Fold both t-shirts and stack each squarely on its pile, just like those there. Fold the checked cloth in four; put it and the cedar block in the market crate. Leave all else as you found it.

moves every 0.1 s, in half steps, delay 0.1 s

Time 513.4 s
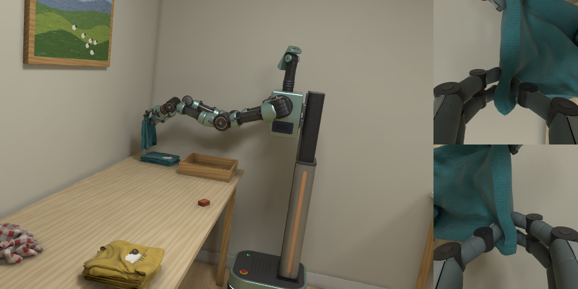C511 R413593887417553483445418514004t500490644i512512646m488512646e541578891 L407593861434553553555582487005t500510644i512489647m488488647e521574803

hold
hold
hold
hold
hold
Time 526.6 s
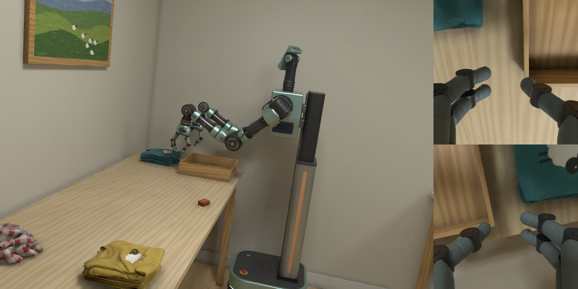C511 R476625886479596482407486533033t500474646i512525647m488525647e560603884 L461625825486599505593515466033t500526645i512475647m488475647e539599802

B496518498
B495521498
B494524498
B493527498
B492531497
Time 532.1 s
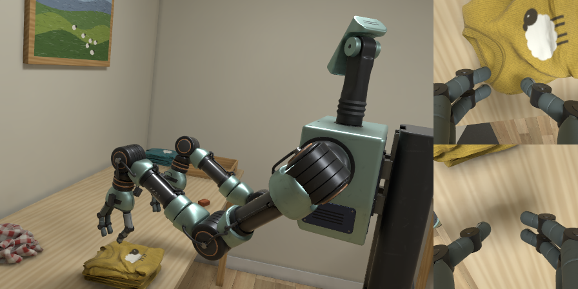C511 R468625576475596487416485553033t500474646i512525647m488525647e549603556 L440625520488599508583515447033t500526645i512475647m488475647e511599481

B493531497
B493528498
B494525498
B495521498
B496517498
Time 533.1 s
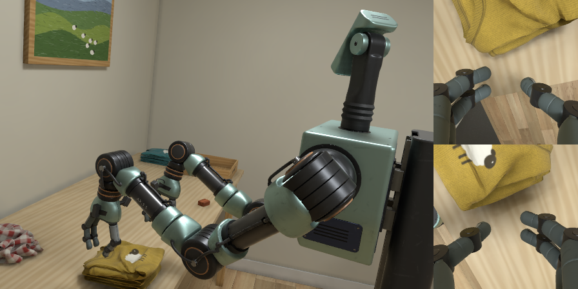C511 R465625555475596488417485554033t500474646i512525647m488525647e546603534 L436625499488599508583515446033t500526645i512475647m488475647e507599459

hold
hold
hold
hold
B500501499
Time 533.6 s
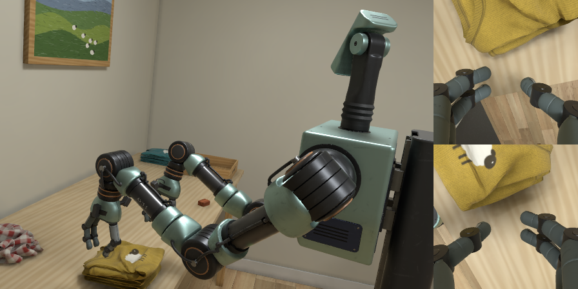C511 R465625555475596487417486554033t500474646i512525647m488525647e546603534 L436625500488599508583515446033t500526645i512475647m488475647e507599459

B500505496
B500512492
B501520487
B501527482
B501534476
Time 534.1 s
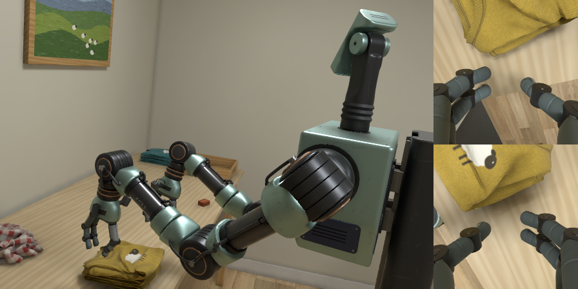C511 R466625554475596488419486556033t500474646i512525647m488525647e545603529 L435625500488599508581515443033t500526645i512475647m488475647e504599456

B501540472
B502547468
B503552464
B503558460
B504563456
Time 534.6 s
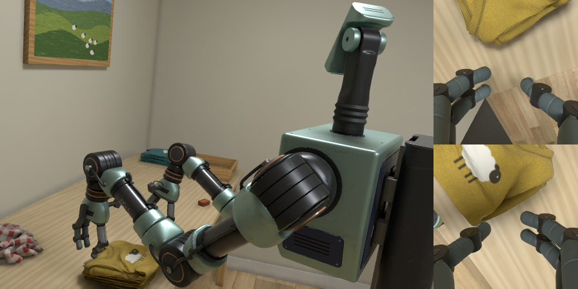C511 R465625547473596491425486565033t500474646i512525647m488525647e541603513 L429625496489599510574515435033t500526645i512475647m488475647e491599445

B504567453
B504568452
B504572450
B505575448
B505574448
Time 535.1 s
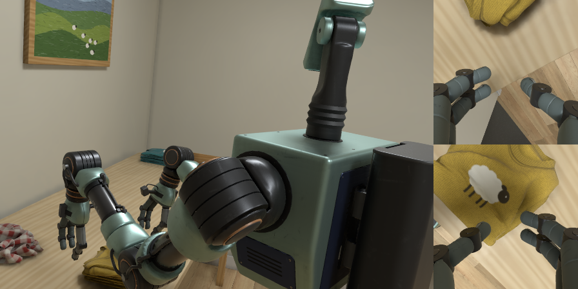C511 R463625537472596496438486577033t500474646i512525647m488525647e532603490 L418625493491599512562515423033t500526645i512475647m488475647e470599432

B505577446
B505577446
B505575448
B505574449
B504572450
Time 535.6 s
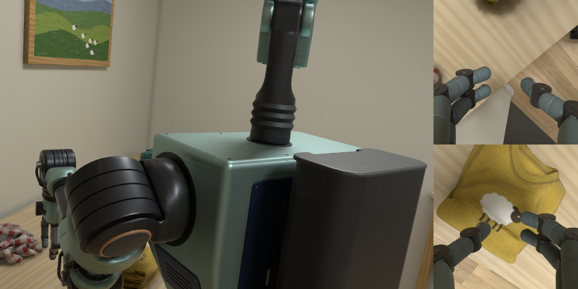C511 R458625527472596501452485586033t500474646i512525647m488525647e520603471 L407625492493599513548515413033t500526645i512475647m488475647e451599423

B504569452
B504565454
B504560458
B503556461
B502550465
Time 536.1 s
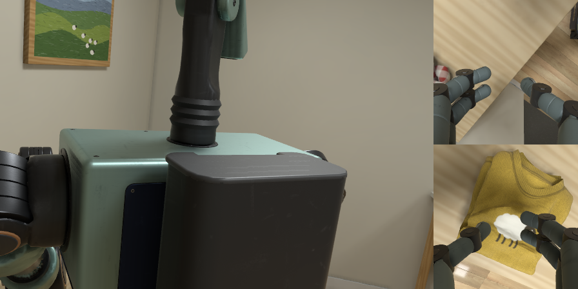C511 R452625518473596506468485594033t500474646i512525647m488525647e501603451 L395625493496599514531515406033t500526645i512475647m488475647e424599417

B502544469
B502538473
B501531478
B500524483
B500517488
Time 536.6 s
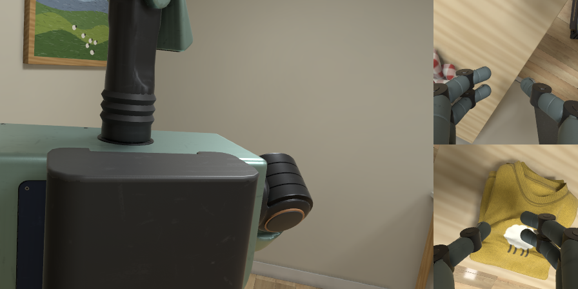C511 R448625514473596508478486596033t500474646i512525647m488525647e492603442 L389625494497599514522515404033t500526645i512475647m488475647e411599416

B500509494
hold
hold
hold
hold
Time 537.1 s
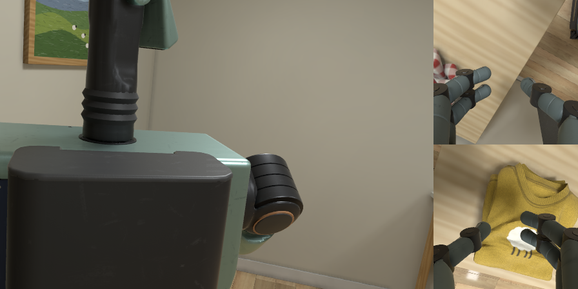C511 R448625513473596509479486597033t500474646i512525647m488525647e490603441 L388625494497599514520515403033t500526645i512475647m488475647e410599416

hold
hold
B503505498
B509514495
B517525492
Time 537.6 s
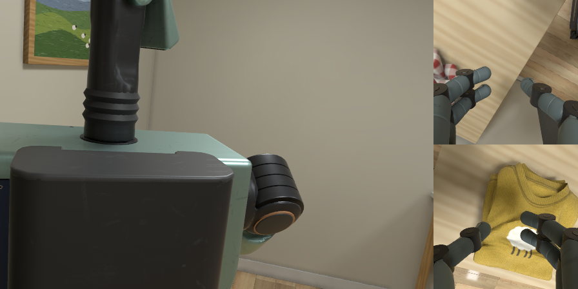C511 R448625513473596509480485597033t500474646i512525647m488525647e488603442 L388624495497599515520515403033t500526645i512475647m488475647e407599417

B524534489
B530543486
B533549484
B537554482
B538555481
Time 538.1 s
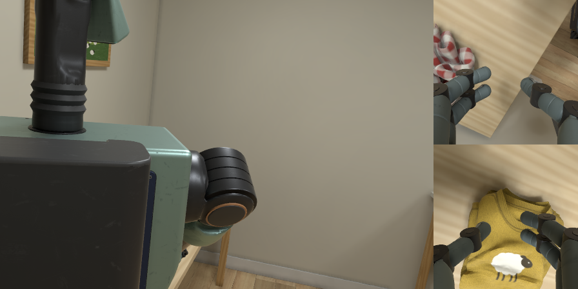C511 R432625520474596510484486598033t500474646i512525647m488525647e471603447 L372625504498599515516515402033t500526645i512475647m488475647e390599424

B539556481
B536553482
B533548484
B529542486
B524534489
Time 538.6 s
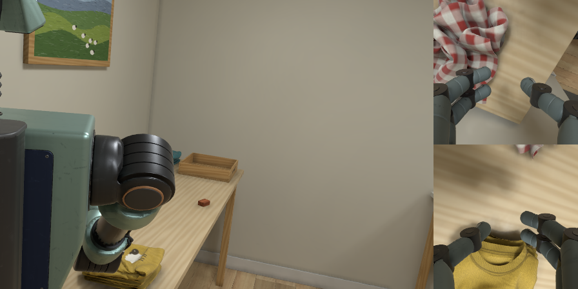C511 R408625532475596512490486598033t500474646i512525647m488525647e441603457 L347625520499599515509515401033t500526645i512475647m488475647e358599441

B516523493
B509513496
hold
hold
hold
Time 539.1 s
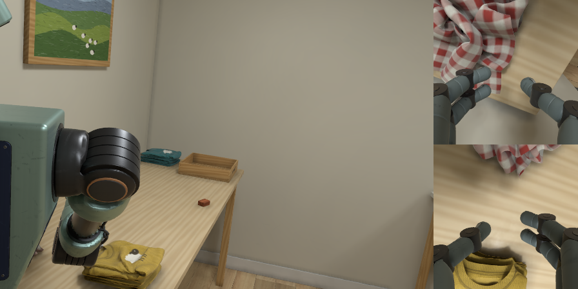C511 R402625536475596512492486599033t500474646i512525647m488525647e435604459 L340625525499599515507515401033t500526645i512475647m488475647e352599445

hold
hold
hold
hold
hold
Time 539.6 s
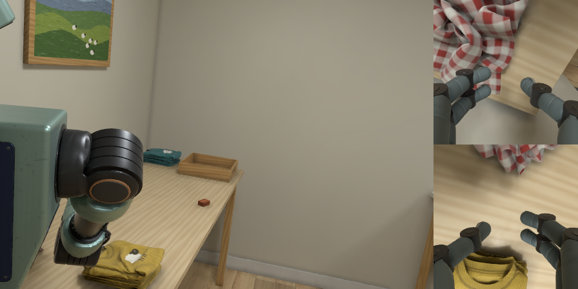C511 R402625536475596512492486599033t500474646i512525647m488525647e435603459 L340625526499599515507515401033t500526645i512475647m488475647e351599445

hold
hold
B501501500
B507507500
B517518501
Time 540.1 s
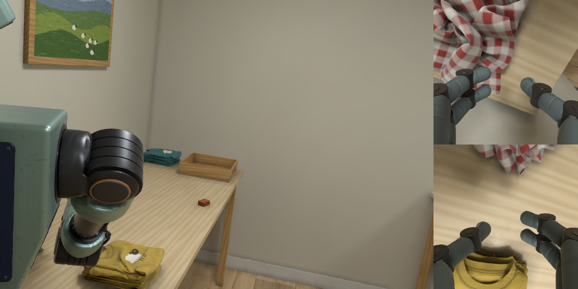C511 R402625536475596512492486599033t500474646i512525647m488525647e435603460 L340625525499599515507515401033t500526645i512475647m488475647e351599445

B527528501
B530531502
B525526501
B513514501
hold
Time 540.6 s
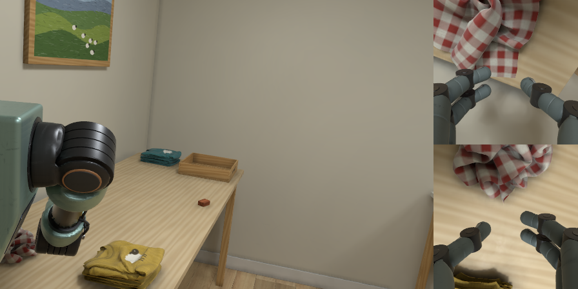C511 R385626546475596511492486599033t500474646i512525647m488525647e420603469 L324626535500599514508514401033t500526645i512475647m488475647e337599453

hold
hold
hold
hold
hold
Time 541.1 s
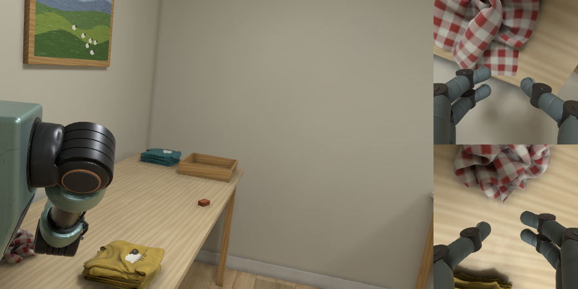C511 R386625545475596512492485599033t500474646i512525647m488525647e419603469 L325625534499599515508515401034t500526645i512475647m488475647e336599454

hold
hold
hold
hold
R497502500 L497504500
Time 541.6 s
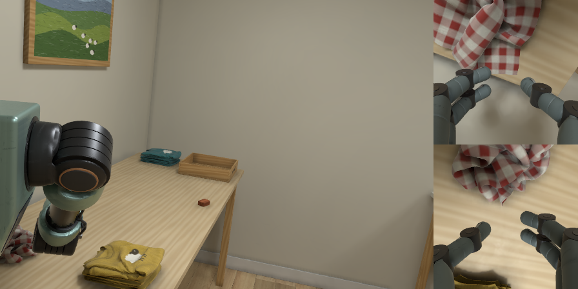C511 R386625545475596512492485599033t500474646i512525647m488525647e419603469 L324625534499599515508515401034t500526645i512475647m488475647e336599454

R497506500499498498500 L497506500498500501500
R497512500499496496500 L497512497
R497516500499494496500t500501500m500499500 L499516496498500501500t500499500i500501500m500502499
R496522501499494496500 L496524495497500503500m500501500
R494526502496492495500i500499500 L496526498495500504500m500501500
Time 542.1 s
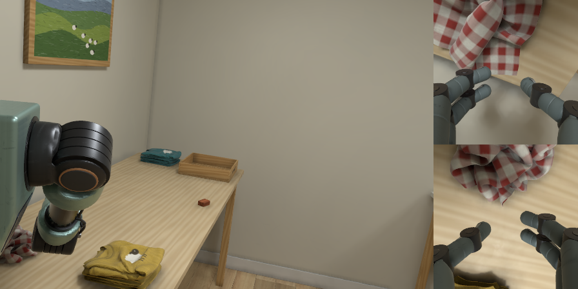C511 R385628546477597510489487598033t500474646i512525647m488525647e418603469 L324627534498599514508514401033t500526645i512475647m488476647e336600453

R493528503496492495500 L496528498497500505500
R493530503498492494500t500501500m500499500 L496530498498500504500m500501500
R493530501498492494500i500499500 L495530497497500503500t500499500i500501500
R493528501497492493500 L495530497495500504500
R491528502497492493500 L495528497495500504500t500496499i500503499m500503499
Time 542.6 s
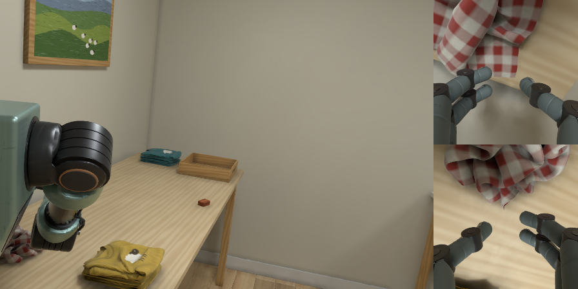C511 R383636547481598506481491598031t500476646i512523647m488523647e417601471 L322636534495599510507510401031t500524645i512477647m488477647e335601453

R493528503498492494500t500501500m500499500 L496530498495500504500t500499500i500502500m500501500
R493528503498492494500i500499500 L496530498t500498499i500502499m500503499
R493528501498492494500 L496530498498500504500t500501500i500499500m500499500
R493530501498492494500i500499500 L496530495497500505500t500498500i500502500m500502500
R494528502498492494500t500501500m500499500 L495528497495500504500t500500501i500501501m500500501
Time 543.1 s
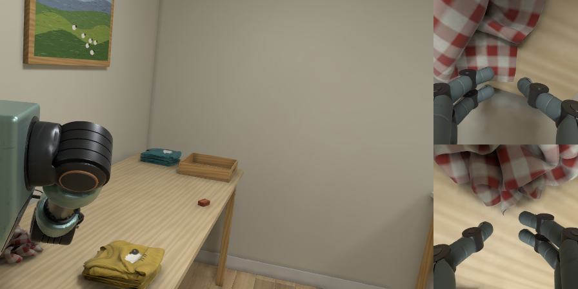C511 R382644548486599502474495596029t500477646i512523647m488522647e416599473 L321644534492599506507507400026t500522645i512479646m488479646e335601452

R493528503498492494500i500499500 L496528498497500503500t500498500i500502500m500502500
R493528501498492494500 L496526498497500503500t500501500i500499500m500500501
R494524499498492494500 L497526497497500503500t500500501i500501500m500501500
R496520501499494496500i500499500 L497520497498500504500i500500501
R497514500499496498500 L497514497t500499500
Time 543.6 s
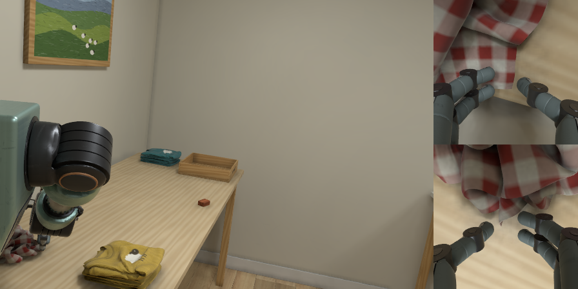C511 R380651549492600498467499594027t500478646i512522646m488522647e414595476 L320651534489599503507504400025t500522645i512480646m488480647e334600453

R499508498499498498500 L500508497498500501500
hold
Li500500499
hold
R500498497 L500498497
hold
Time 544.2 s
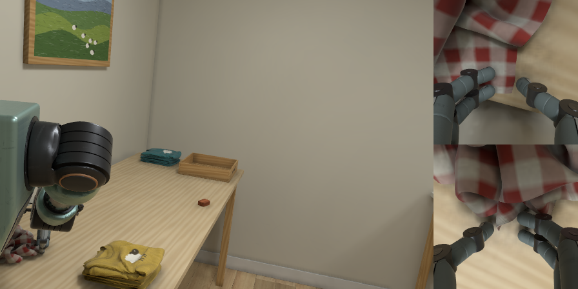C511 R379654549493600497465500594027t500478646i512521646m488522647e414593477 L319654534488599502507503400024t500521645i512480646m488480647e334600453

R502500499 L499500498
R502502499 L499504498
R500504497 L499504498
R500506497 L500504497
L500506497
R501506494
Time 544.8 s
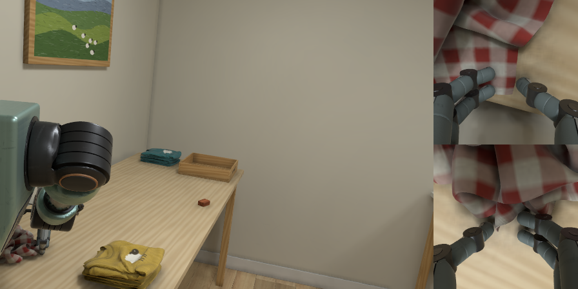C511 R379655550493600498465500594026t500478646i512521646m488521646e414593477 L319655534488599502507503400024t500521645i512480646m488480647e334600453

Lt500501500i500500501
hold
hold
R499506496t500503499i500499500m500499500 L500506497t500499500m500502499
R498506494t500507498i500495499m500496499 L499506498t500495499i500503500m500505499
R495506494t500513495i500491497m500491497 L500506500t500490497i500506498m500508497
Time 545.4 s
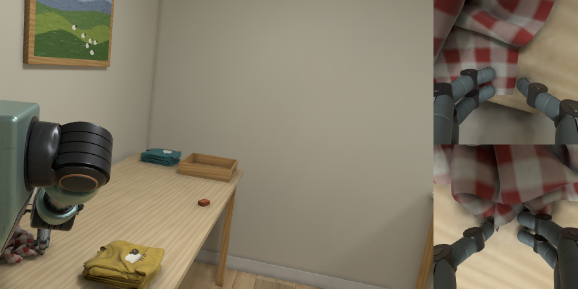C511 R379655550494600498465500594022t500480645i512520646m488520646e414592477 L319655534488599502507503400022t500520645i512481646m488482646e333600454

R494504492t500518493i500486495m500486496 L500506500t500484494i500512496m500512496
R495504491t500520491i500484494m500483495 L500504500t500487495i500511497m500511497
R497502493t500513495 Lt500489495i500509497m500510497
R496500495t500506498i500493498m500493498 L500500500t500493498i500507499m500507498
R496500495t500502501i500495500m500498501 L500502500t500495499i500504500m500505499
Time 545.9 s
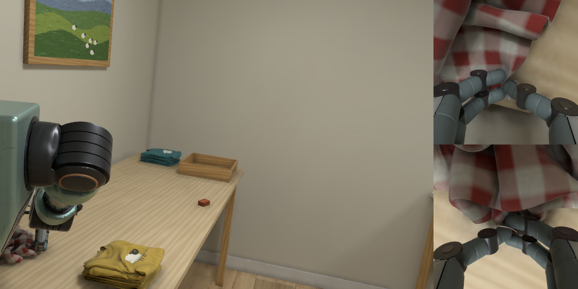C511 R378656549494600497465500594000t500498639i512507642m488505642e413593477 L319656535488599502507503400000t500505640i512493642m488494643e333599454

R496502495t500501501i500496500 L501502502i500504500
Rt500500501m500499501 L501504502t500496499
Rt500502500i500496499m500498500 L500506503t500494498i500504499m500506498
R499506496500498500500t500501501m500499501 L500506503
Rt500504499i500494498m500497499 L500506503t500490496i500507498m500509497
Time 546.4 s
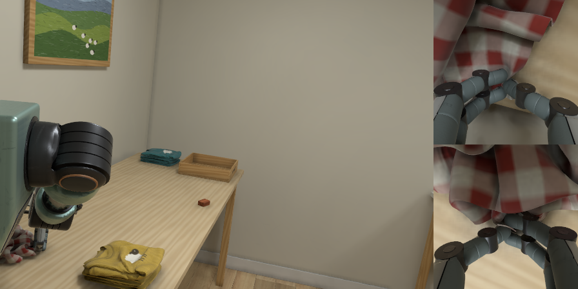C511 R377656549493600498465500594000t500497641i512507644m488505643e413592477 L319656536488599502507503400000t500505641i512494643m488494644e333598455

R499506496500500500500 L498506504
Rt500511495i500489496m500491497 L498504504t500485492i500511495m500513494
Rt500514492i500486494m500488495 L500506503t500484491i500513495m500514493
Rt500514492i500485494 Lt500483491
Rt500514491i500485493m500488494 L500504500
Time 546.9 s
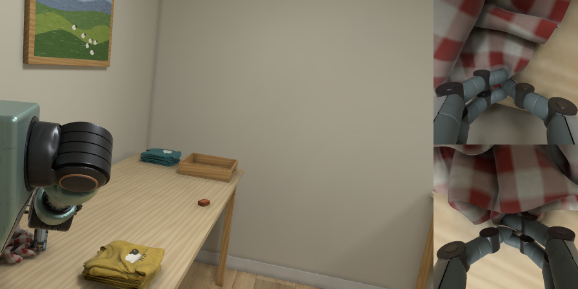C511 R377656549493600498465499594000t500499640i512504644m488503643e413593477 L319655537488599502507503400000t500505642i512495643m488496644e332597457

Rt500514492 Lm500514493
Li500513494
Rt500514492 Lt500483490
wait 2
R502500493m500488495 L500500497
R505494493 L500494497
R506488495 L502486496
R507480497t500514492m500487494 L502478496m500515493
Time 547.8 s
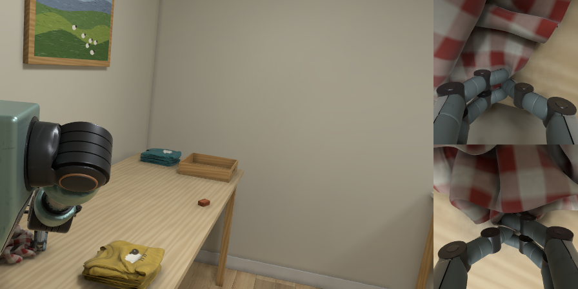C511 R378655548493600498465500594000t500499641i512504644m488503644e413594476 L319655537488599502507502400000t500504642i512495644m488495644e333597456

R509476495i500486493 L503474495
R510476497t500515491 L503474495
R509480498i500485493m500487493 L505478496
R506484498 L503484497
L502490499
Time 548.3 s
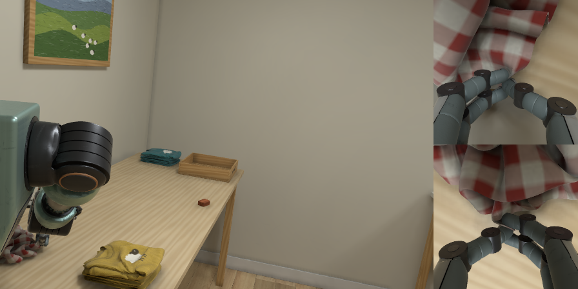C511 R379650548493600498465500594000t500500641i512503644m488503644e413595475 L320649537488599502507503400000t500504642i512495644m488496644e334597456

hold
hold
hold
hold
L500498497
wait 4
R503492497 L500492497
R506486498501500502500 L502486496502500499500
R509480498 L502480496
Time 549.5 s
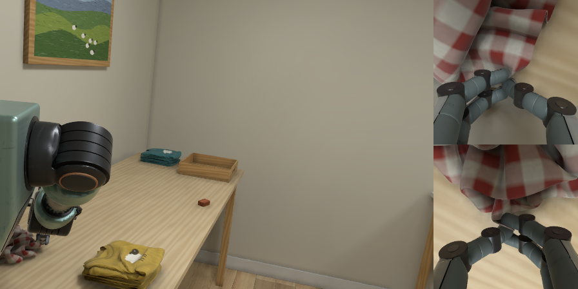C511 R380649548493600498465500594000t500500641i512503644m488503644e413595475 L319648537488599502507503400000t500504642i512495644m488496644e334597456

R510474497503500503500 L502476496503502497500
R512468498 L502468496
R514464499501500504500 L503464495502500496500
R516456500502500506500 L505456496503500495500
R518450500505500506500t500515491 L502450496506502495500
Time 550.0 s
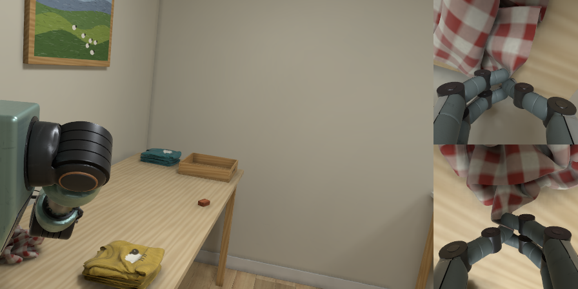C511 R383640548490599500465496594000t500500641i512503644m488503644e415597474 L320640536491599504506505400000t500504642i512495644m488496644e334598456

R519444498508500506500 L502446493508504494500
R519442498512500508500 L504442492512504493500
R519440498515500509500m500486493 L502438493516504492500
R520438499518500509500i500485492 L502438493519504492500
R519438498518502509500 L502440493522504492500
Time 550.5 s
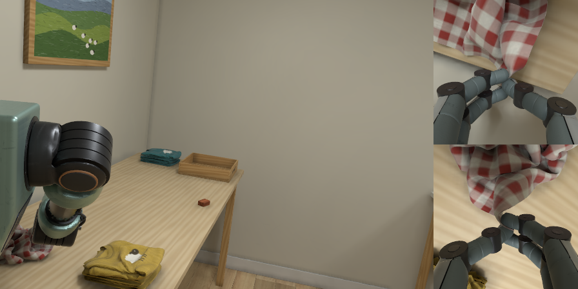C511 R388626549483598511466483592000t500500641i512503644m488502644e418600472 L321625535498599517503517401000t500504642i512495644m488496644e334600453

R519438498520502509500 L503438495525506490500t500482490i500513494
R519440498522502508500 L502440493526506491500
R519440498523502510500t500516491 L501440492525506493500i500514494
R516436497525502508500 L502438493526504494500i500514493m500515492
R516438497523502507500 L502438493525504495500
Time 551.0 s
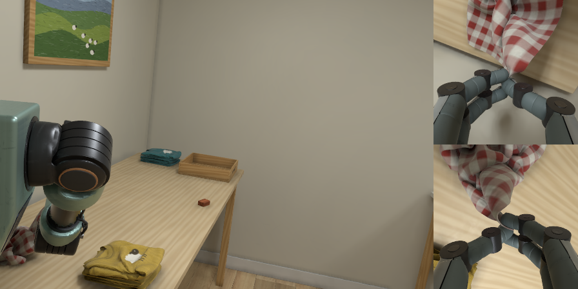C511 R392611549476593529469465588000t500500641i512503644m488502644e420603469 L321611535505593536501536407000t500504642i512495644m488496645e333603450

R514436499522502505500t500516490 L503438495525504495500t500482489m500516492
R514438499521504506500i500484492m500485492 L503438495523504497500
R514438499519506505500 L503438495521504501500
R516438497519506505500 L502438493520504502500i500514493
R514436499520506502500 L503438495520502502500
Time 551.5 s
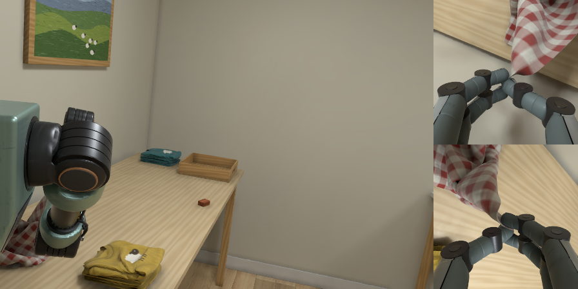C511 R396594550473583548475445580000t500500641i512503645m488502644e420604469 L322593534509582556498557418000t500504642i512495644m488496645e332604449

R514438499520506502500 L503440495518502500500
R512436498518504503500 L503436495518502500500
R510438497518504503500 L503438495517500502500
R512436498518504503500 L503436495518500503500
R510436497518504503500 L503438495517500502500
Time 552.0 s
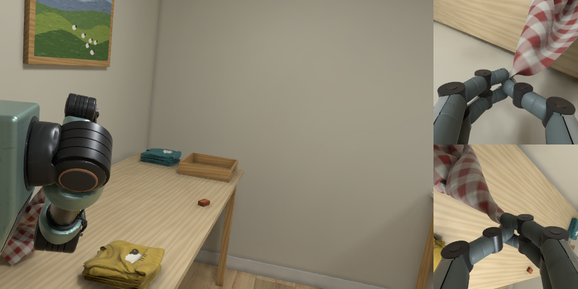C511 R399579550473574561479433571000t500501641i512502645m488503644e419602470 L323579533508573567497568427000t500504642i512495644m488496645e332602451

R509436498518504503500 L502438496518500500500
R507436497519504505500 L502438496518500500500
R507438497519502505500 L501438494519500498500
R507438497519502505500 L502438496519500498500
R506442498518502503500 L502442496519500498500
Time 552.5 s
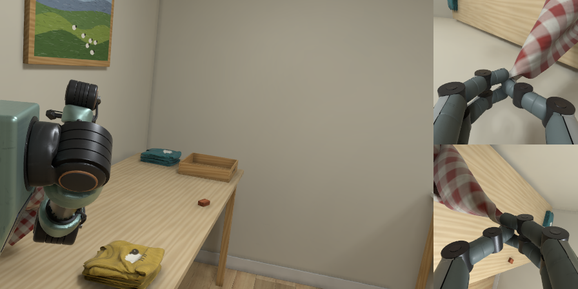C511 R401563550472562573483422560000t500501641i512502645m488503644e417599473 L323563533509562578497579438000t500504642i512495644m488496645e332599455

R504446499515502503500 L502446496516500497500
R503454497514500504500 L500454497514498499500
R503458497514500504500 L500458497514498499500
R503464497513500503500 L502464496512500498500
R502470496510500502500 L502470496509500498500
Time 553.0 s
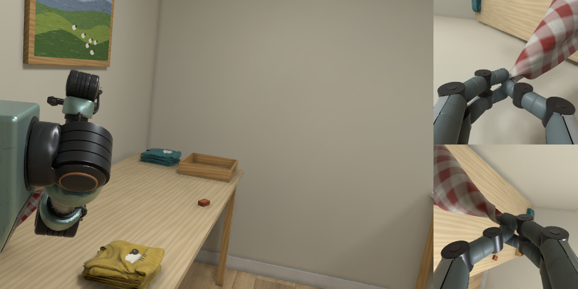C511 R402550550471550582487413548000t500501641i512501645m488503644e417595476 L324550533509550586499587450000t500504642i512495644m488496645e330595458

R500476497507500502500 L500476497507500499500
R500482497506502501500 L500482497507500499500
R502490499
hold
hold
